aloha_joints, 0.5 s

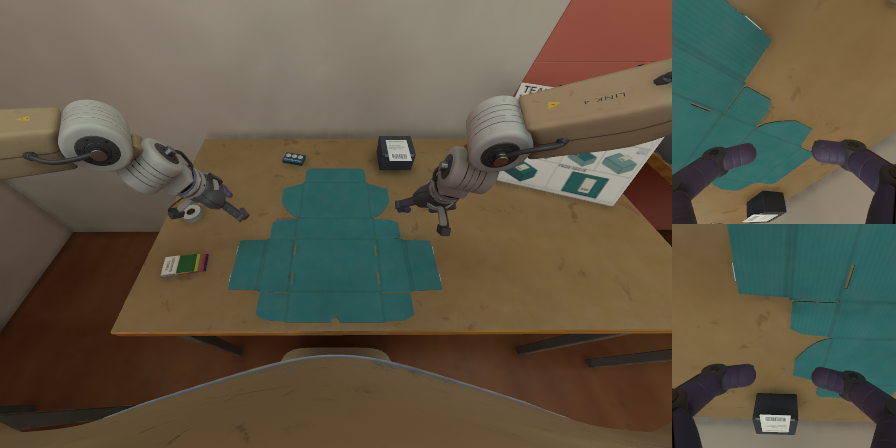R joints 105 23 -125 104 -54 -16 78, 468 -209 147, 38 0 -93, 0 100 0, 44, tips 0 -30 130, 0 30 131. L joints 94 45 -109 105 -50 -17 6, 482 249 158, 41 -19 -89, 72 67 19, 43, tips 0 30 130, 0 -30 130. Torso joints 553. Base. Head 0 55. Camera 91 1 631, 57 0 -82, 0 -100 0
[1.644, 0.788, -1.902, 1.831, -0.877, -0.292, 0.107, 0.34, 0.000, 0.030, 0.130, 0.000, -0.030, 0.130, 1.825, 0.395, -2.186, 1.811, -0.941, -0.283, 1.368, 0.35, 0.000, -0.030, 0.130, 0.000, 0.030, 0.131, 0.553, 0.000, 0.000, 0.000, 0.000, 0.961]

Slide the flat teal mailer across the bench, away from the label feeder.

[1.331, 0.634, -1.849, 1.661, -0.787, -0.652, 0.752, 0.34, 0.000, 0.030, 0.130, 0.000, -0.030, 0.130, 1.517, 0.504, -2.166, 1.659, -0.702, -0.576, 1.057, 0.35, 0.000, -0.031, 0.130, 0.000, 0.030, 0.131, 0.554, 0.000, 0.000, 0.000, 0.000, 0.961]
